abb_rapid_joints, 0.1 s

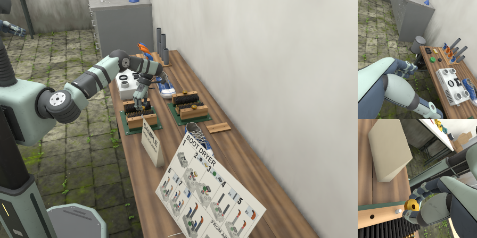R joints 114 18 -15 58 -71 -91 -122, 462 -339 138, 0 0 -100, -98 20 0, 21, tips 13 21 105, 20 53 105, 6 56 105, -8 36 47. L joints 153 77 73 105 72 -18 18, 479 313 449, 36 -84 -42, -77 -51 38, 81, tips 13 10 103, 18 -89 104, 3 -89 105, -11 -90 102. Torso joints 694. Base. Camera -663 -907 967, 77 25 -59, 32 -95 1
T_ROB_R: MoveAbsJ [113.6,18.4,-15.1,58.1,-70.8,-91.4,-121.8], vmax, fine, tool0;
T_ROB_R: g_MoveTo 20.8;
T_ROB_R: Set_thumb [13.4,21.1,104.7];
T_ROB_R: Set_index [20.1,53.0,105.4];
T_ROB_R: Set_middle [5.7,55.9,105.1];
T_ROB_R: Set_ring [-8.3,36.0,46.8];
T_ROB_L: MoveAbsJ [152.8,77.2,73.4,105.5,72.1,-18.5,18.1], vmax, fine, tool0;
T_ROB_L: g_MoveTo 80.6;
T_ROB_L: Set_thumb [12.6,10.3,103.3];
T_ROB_L: Set_index [17.8,-89.0,104.3];
T_ROB_L: Set_middle [3.4,-89.5,105.3];
T_ROB_L: Set_ring [-10.6,-90.1,102.1];
Set_torso [694.0];
Set_base [0.0,0.0,0.0];

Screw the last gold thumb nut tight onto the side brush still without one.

T_ROB_R: MoveAbsJ [110.9,16.8,-16.1,56.8,-71.3,-88.9,-122.4], vmax, fine, tool0;
T_ROB_R: g_MoveTo 5.6;
T_ROB_R: Set_thumb [14.0,33.8,101.6];
T_ROB_R: Set_index [19.1,47.4,103.9];
T_ROB_R: Set_middle [5.2,49.0,102.3];
T_ROB_R: Set_ring [-8.3,36.1,46.7];
T_ROB_L: MoveAbsJ [152.8,77.3,73.4,105.6,72.1,-18.4,18.1], vmax, fine, tool0;
Set_base [0.1,-0.2,0.0];
